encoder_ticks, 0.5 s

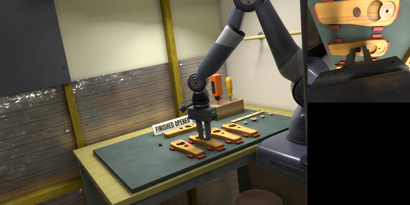R joints -41 32 105 0 42 115, 345 246 50, 1 1 -100, 96 27 1, 25. Torso joints 519. Base. Camera -534 847 437, 89 -41 -20, -44 -88 -15
1585,2408,3246,2047,2530,3359,25,519,0,0,2048

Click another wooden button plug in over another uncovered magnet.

1574,2479,3081,2047,2625,3370,30,519,0,0,2048
